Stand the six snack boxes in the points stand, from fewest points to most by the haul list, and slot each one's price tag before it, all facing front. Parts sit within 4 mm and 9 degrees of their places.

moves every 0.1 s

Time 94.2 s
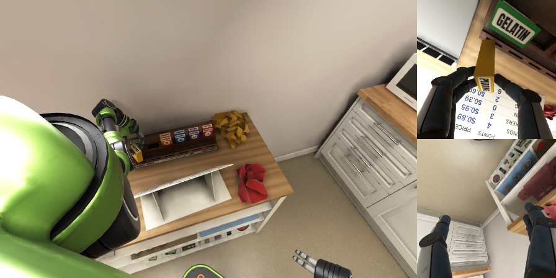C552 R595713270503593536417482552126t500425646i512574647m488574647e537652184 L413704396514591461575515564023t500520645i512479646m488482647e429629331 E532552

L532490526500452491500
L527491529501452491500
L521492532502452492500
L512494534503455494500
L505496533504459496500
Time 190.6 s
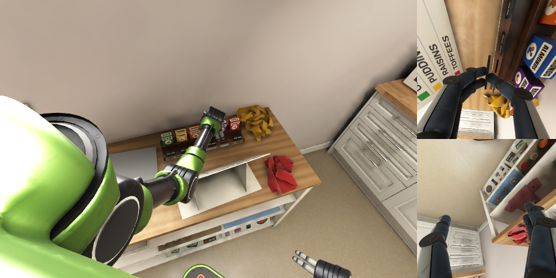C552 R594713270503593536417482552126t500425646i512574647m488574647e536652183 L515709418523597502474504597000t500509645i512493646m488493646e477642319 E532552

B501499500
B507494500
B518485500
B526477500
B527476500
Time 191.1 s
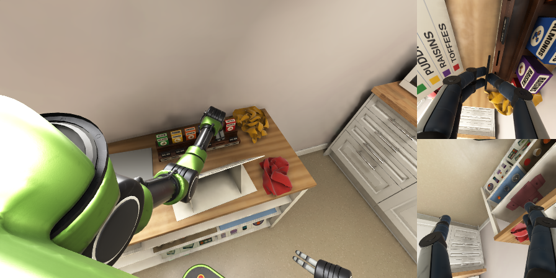C552 R596712270503593536417483552126t500425646i512574647m488574647e536652184 L517709418523597502475504597000t500509645i512493646m488493646e477642320 E532552

L506501500 B520483500
hold
hold
hold
hold
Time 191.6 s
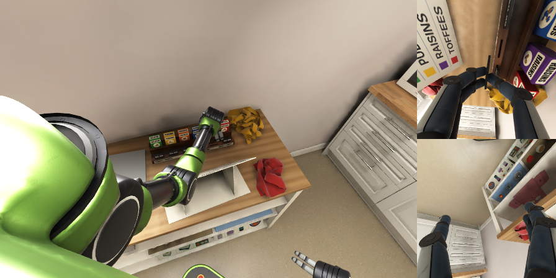C552 R594712269503593536416483552126t500425646i512574647m488574647e537651183 L514709417523597502475504597000t500509645i512493646m488493646e477643319 E532552

hold
hold
hold
hold
hold
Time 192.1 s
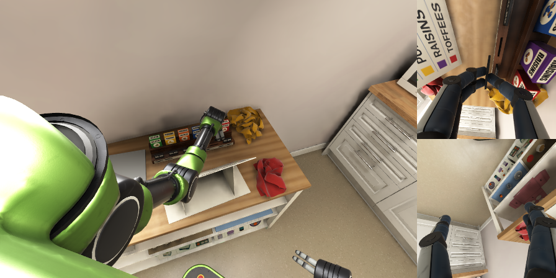C552 R594713269502593536417482552126t500425646i512574647m488574647e534652183 L514709418522597502475504597000t500509645i512493646m488493646e475642319 E532552

hold
hold
hold
L499503501
L498507503
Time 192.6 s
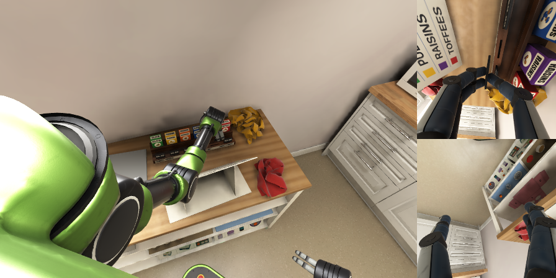C552 R595713270503593536417482552126t500425646i512574647m488574647e536652184 L515710418523597502475504597000t500509645i512493646m488493646e477642320 E532552

L493514506
L489521508
L488526509
L489528507
L493523504
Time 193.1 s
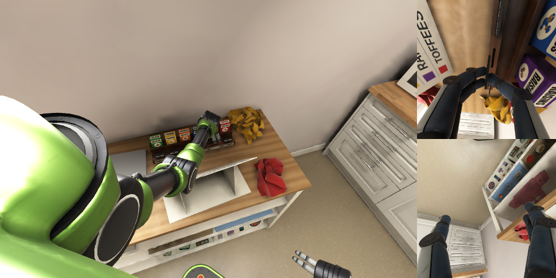C552 R595713270503593536417482552126t500425646i512574647m488574647e536652183 L511720422523597501475504597000t500509645i512493646m488493646e477639325 E532552

L497516501i500510495m500510495
L500508500
hold
hold
hold
hold
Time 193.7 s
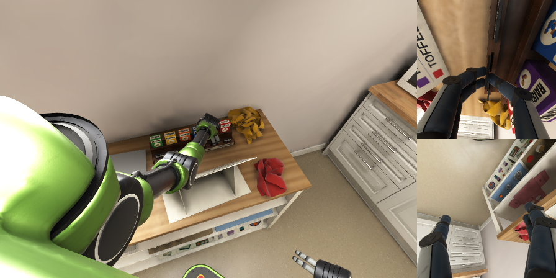C552 R594713270503593536417482552126t500425646i512574647m488574647e536652183 L510723422523597502475504597000t500509645i512493646m488493646e477637327 E532552

hold
L499499499
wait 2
L499500500501499500500
L499501502502498501500
L500502503
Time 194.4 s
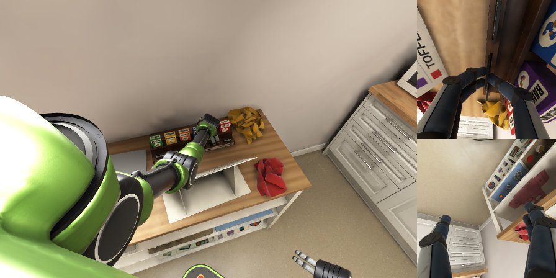C552 R594713270503593536417482552126t500425646i512574647m488574647e536652183 L510724423522597503474503597000t500509645i512493646m488493646e477637327 E532552

L501503502
L500504501
L500504500
L500504499
L500503499
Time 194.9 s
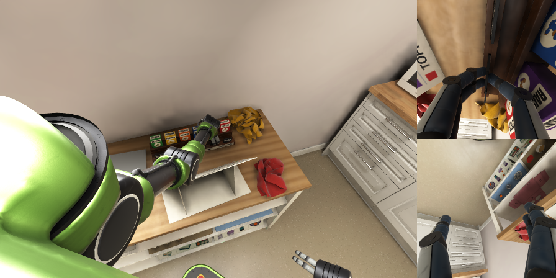C552 R594713270503593536417482552126t500425646i512574647m488574647e536652183 L510726423522598504474502596000t500509645i512493646m488493646e478635330 E532552

L501502499
L501502499501500499500
L500504499502500496500
L497506498503500493500
L495507498503500490500
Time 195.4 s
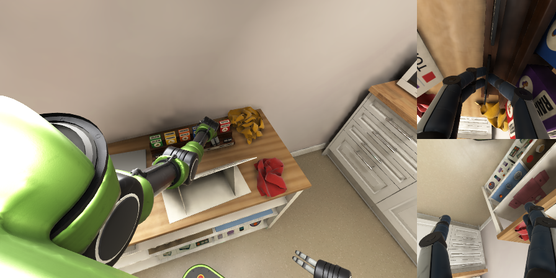C552 R594713270503593536417482552126t500425646i512574647m488574647e536652183 L510728424527596506474502596000t500509645i512493646m488493646e477635330 E532552

L494506498503500489500
L495504498
hold
hold
hold
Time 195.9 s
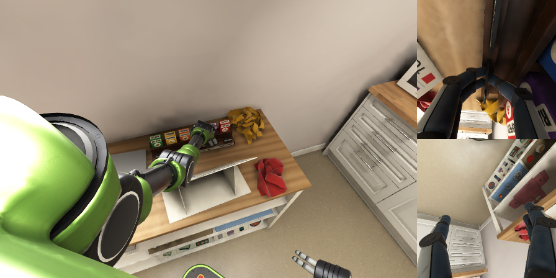C552 R594713270503593536417482552126t500425646i512574647m488574647e536652183 L509730423535593508474502597000t500509645i512493646m488493646e474637328 E532552

Lt500492497i500507497m500507497
Lt500497499i500503499m500503499
Lt500501500i500499500m500499500
Lt500502500i500498500m500498500
Lt500503500i500497500m500497500
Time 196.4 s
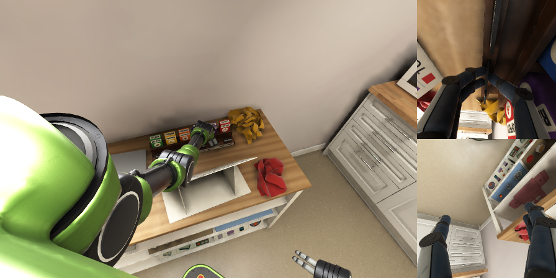C552 R594713270503593536417482552126t500425646i512574647m488574647e536652183 L509730423535593508474502597003t500511645i512491646m488491646e474637328 E532552

Lt500504500i500496500m500496500
hold
Li500496500m500497500
Lm500498500
Lm500498500
L500498499
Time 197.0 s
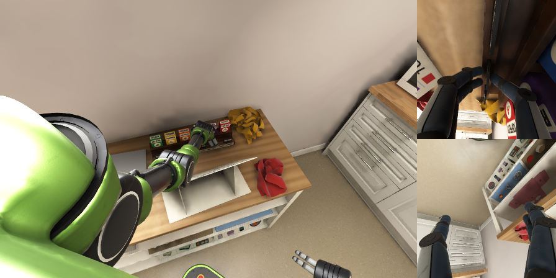C552 R594713270503593536417482552126t500425646i512574647m488574647e536652183 L509730423535593508474502597011t500515645i512486646m488487646e474637328 E532552

L500494499
L500487499
L500475498
L500464498
L500451498500499500500
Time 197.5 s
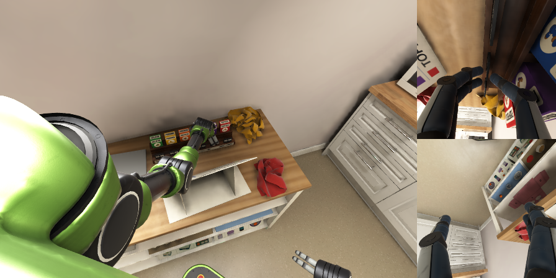C552 R594713269503593536417482552126t500425646i512574647m488574647e536652183 L509723423535593508474502596012t500515645i512486647m488486646e473640323 E532552

L499445498500498500500t500505500i500496500m500496500
L496447498499496500500t500513500i500487500m500487500
L490454497499495500500t500521500i500480500m500480500
L476463495499493500500t500523500i500477500m500477500
L462471493499492500500t500516500
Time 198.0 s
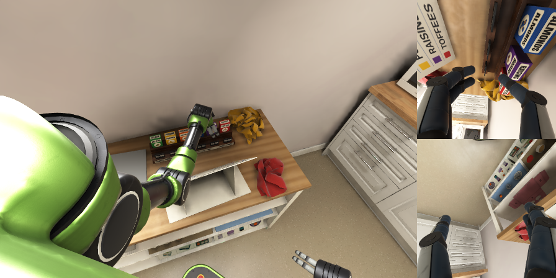C552 R594713270503593536417482552126t500425646i512574647m488574647e536652184 L506702423534594510468502595048t500534646i512469647m488468647e471645317 E532552

L447479491498490500500
L439485489498488500500
L434491488498486500500
L433495488497485500500
L433497489497485500500
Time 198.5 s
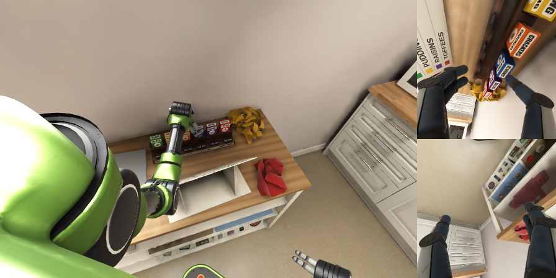C552 R595713270503593536417482552126t500425646i512574647m488574647e536652184 L480696419532594513451505587065t500542646i512460647m488459646e463649311 E532552

L433497489497484500500
L433498488498484500500
L433498488498484501500
L432498488498485501500
L432498488497485501500
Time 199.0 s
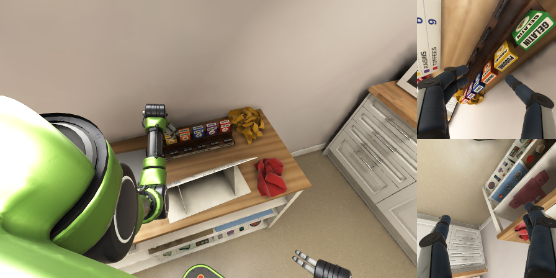C552 R595713270503593536417482552126t500425646i512574647m488574647e536652184 L450695415529594517432508573066t500542646i512459647m488459646e455650307 E532552

L433498488497485501500
L433498489498486501500
L434498489498487500500
L435498489499489500500
L442497490499491501500
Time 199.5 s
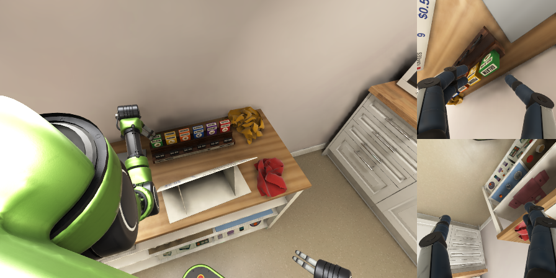C552 R595713270503593536417482552126t500425646i512574647m488574647e536652184 L421695411525595519418510557066t500542646i512459647m488459646e447649308 E532552

L451498490499493501500
L465498493499495501500
L477498495
L488499496
hold
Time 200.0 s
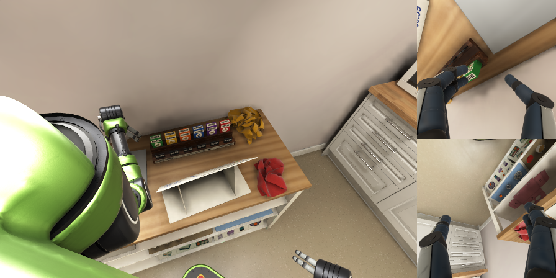C552 R595713270503593536417482552126t500425646i512574647m488574647e537652184 L406694409523595520415510551066t500542646i512459647m488459646e442648310 E532552

hold
hold
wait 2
L501498499500499500500
hold
hold
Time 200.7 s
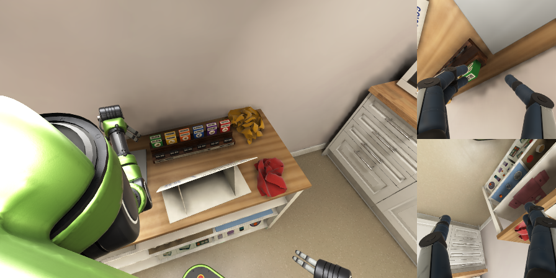C552 R595713270503593536417482552126t500425646i512574647m488574647e537652184 L405694409523595520414510550066t500542646i512459647m488459646e442648310 E532552

L501498498
hold
hold
hold
hold
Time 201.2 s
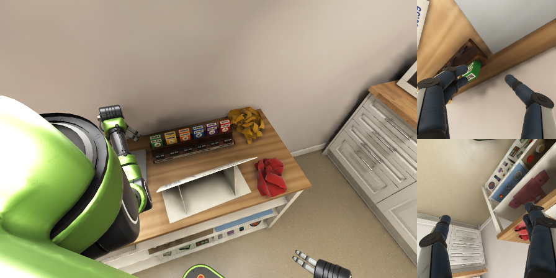C552 R595713270503593536417482552126t500425646i512574647m488574647e536652184 L406694409523595520414510550066t500542646i512459647m488459646e442648310 E532552

hold
hold
hold
hold
hold
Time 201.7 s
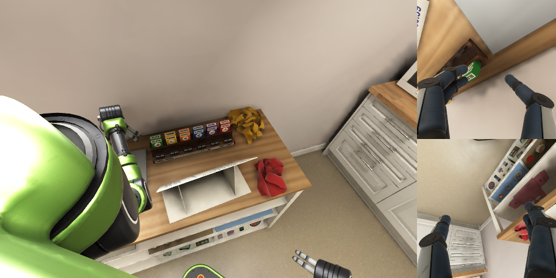C552 R595713270503593536417482552126t500425646i512574647m488574647e537652184 L406694409523595520414510550066t500542646i512459647m488459646e442648310 E532552

done
